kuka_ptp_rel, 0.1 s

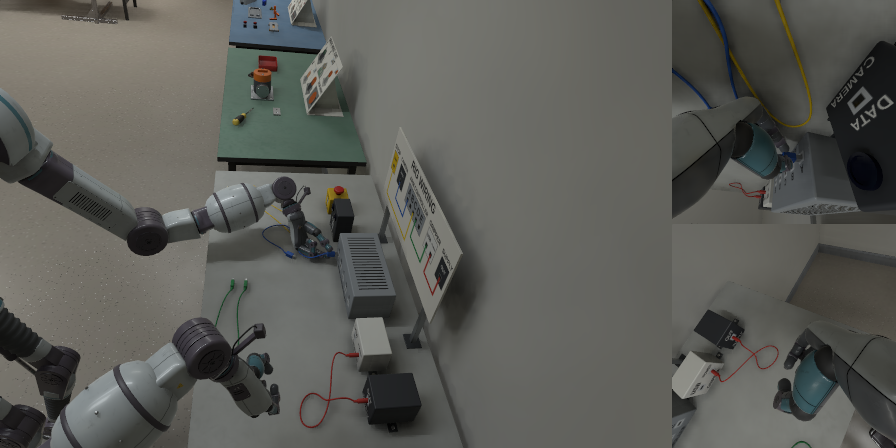R joints 69 35 -46 102 46 -86 125, 792 -97 970, 22 70 -67, 42 -69 -58, 8, tips 24 38 133, 26 79 136, 9 54 92. L joints 53 13 30 68 43 -88 130, 870 454 844, 86 -50 -8, 22 23 95, 1, tips 20 -42 154, 24 -71 156, 9 -56 78. Torso joints 493. Base. Camera 858 -610 1885, 2 76 -65, 99 9 14

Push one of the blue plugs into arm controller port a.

R: GRIP(8.1)
L: PTP_REL {A1 0.08, A2 0.03, A3 -0.02, A4 -0.18, A5 -0.01, A6 0.08, A7 -0.06}
L: GRIP(0.1)
